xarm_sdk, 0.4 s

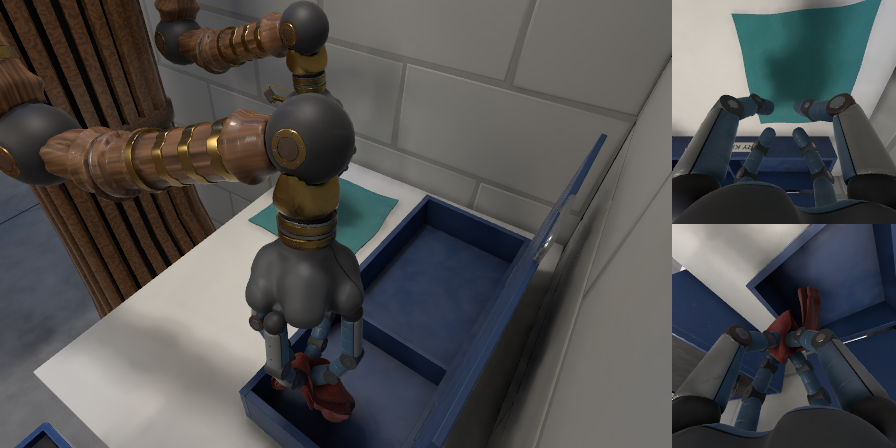R 707 -237 189, 12 -26 -96, 99 12 9, 18, tips 0 -18 177, 15 0 178, 2 19 176, -12 1 177. L 453 144 148, 9 -1 -100, -66 74 -7, 46, tips 0 33 179, 33 0 179, 0 -33 179, -33 0 179. Base. Camera 879 -431 667, -40 61 -68, 83 56 1
right.set_servo_cartesian([706.9, -237.4, 189.5, 174.5, 15.8, 95.5])
right.set_gripper_position(77)
right.move_thumb(0.0, -18.0, 177.1)
right.move_index(14.9, -0.1, 177.7)
right.move_middle(2.2, 19.3, 175.6)
right.move_ring(-12.4, 1.3, 177.2)
left.set_servo_cartesian([453.3, 143.6, 147.9, -176.0, 3.5, -138.0])
left.set_gripper_position(200)
left.move_thumb(0.0, 32.9, 178.9)
left.move_index(32.6, -0.1, 179.0)
left.move_middle(-0.1, -32.6, 179.0)
left.move_ring(-32.8, 0.2, 179.1)
base.move(0.0, 0.0, 0.0)

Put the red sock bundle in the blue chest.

right.set_servo_cartesian([715.3, -224.4, 143.5, 176.2, 15.0, 102.0])
right.set_gripper_position(14)
right.move_thumb(0.0, 1.9, 164.8)
right.move_index(-17.1, -0.3, 154.6)
right.move_middle(0.5, -7.4, 158.3)
right.move_ring(18.4, 0.0, 154.6)
left.set_servo_cartesian([452.9, 143.3, 148.1, -176.0, 3.5, -138.0])
left.set_gripper_position(199)
left.move_thumb(0.0, 32.9, 179.5)
left.move_index(32.7, -0.1, 179.3)
left.move_middle(0.0, -32.7, 179.3)
left.move_ring(-32.5, 0.2, 179.3)
base.move(-0.1, 0.0, 0.0)
